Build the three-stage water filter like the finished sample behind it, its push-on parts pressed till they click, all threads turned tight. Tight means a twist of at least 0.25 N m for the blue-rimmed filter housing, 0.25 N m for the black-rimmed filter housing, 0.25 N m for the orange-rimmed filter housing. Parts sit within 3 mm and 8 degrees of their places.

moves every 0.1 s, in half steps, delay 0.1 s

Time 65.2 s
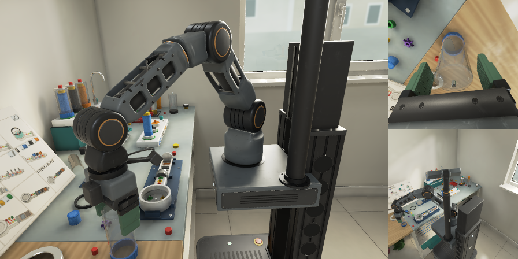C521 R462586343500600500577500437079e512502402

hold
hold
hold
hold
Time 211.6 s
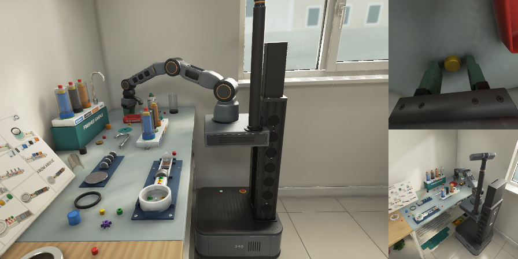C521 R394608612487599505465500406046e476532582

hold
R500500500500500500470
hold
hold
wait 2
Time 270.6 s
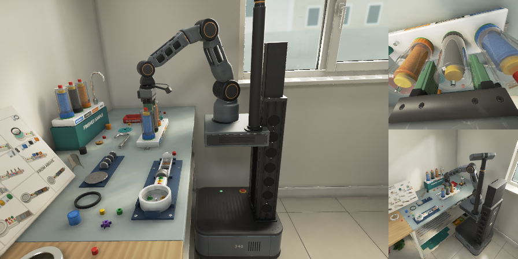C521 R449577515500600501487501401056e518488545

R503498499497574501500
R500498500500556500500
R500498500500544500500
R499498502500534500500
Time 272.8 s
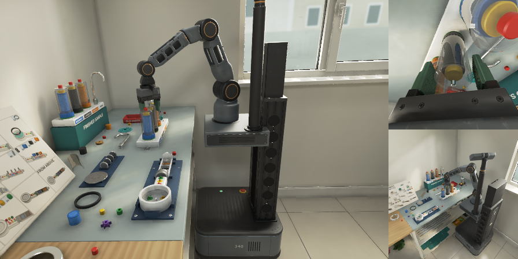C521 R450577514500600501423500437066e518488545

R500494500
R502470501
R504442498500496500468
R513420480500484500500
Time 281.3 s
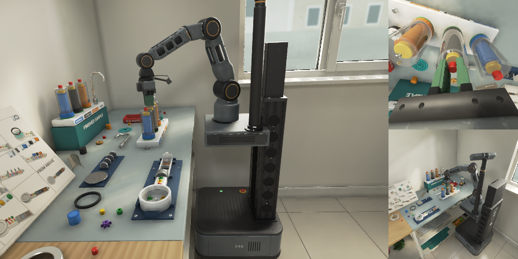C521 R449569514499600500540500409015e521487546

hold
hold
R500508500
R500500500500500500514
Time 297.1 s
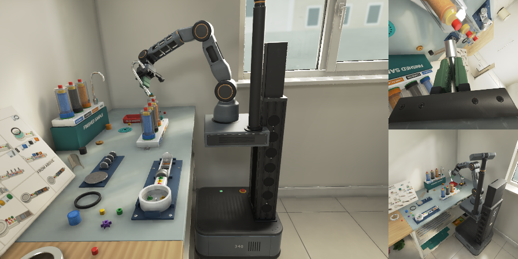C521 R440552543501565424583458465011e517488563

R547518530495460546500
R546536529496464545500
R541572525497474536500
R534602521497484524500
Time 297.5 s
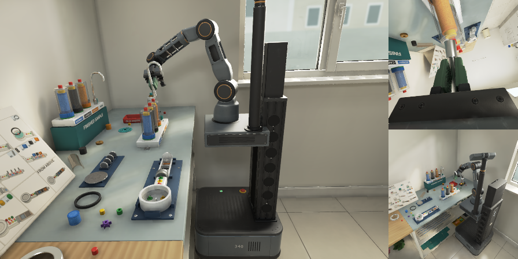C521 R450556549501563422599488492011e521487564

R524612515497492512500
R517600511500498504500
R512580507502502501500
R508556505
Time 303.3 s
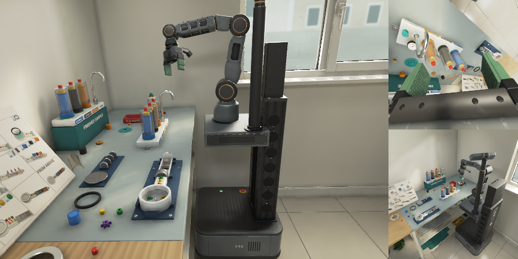C521 R479536545507594466567470432094e559484554

R498490461533538492500
R492502457532538499500
R486518451529538502500
R482540446526534504500
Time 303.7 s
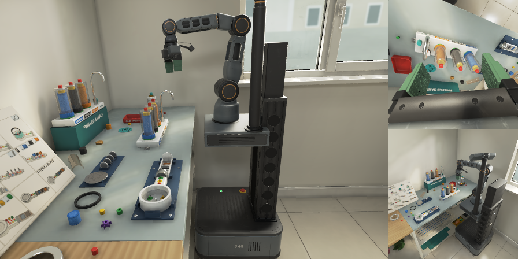C521 R478535537504599488545487411094e560485558

R481558448520526506500
R485558460511512505500
R490548475503502502500
R496528491500498500500
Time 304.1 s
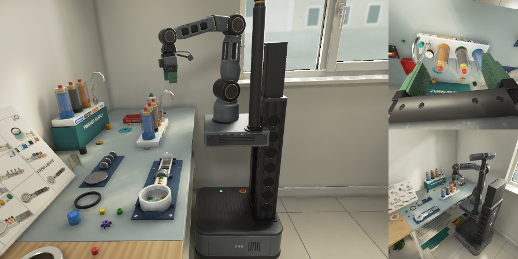C521 R475546527500600500532500405094e553484559

hold
hold
hold
hold
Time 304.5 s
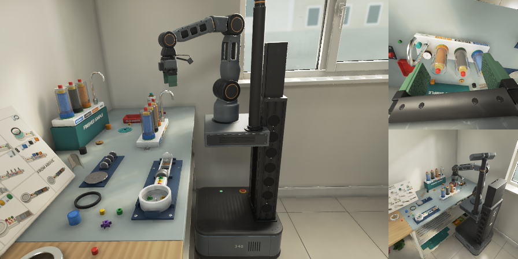C521 R474548526500600500532500405094e551483559

hold
hold
hold
hold
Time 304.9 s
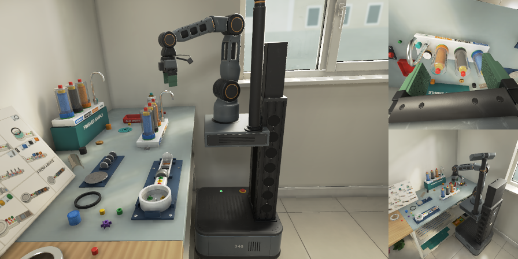C521 R474548526500600500532500405094e551483559

hold
hold
hold
hold
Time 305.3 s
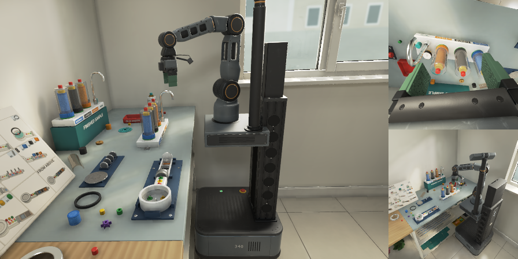C521 R474548526500600500532500405094e551483559

done
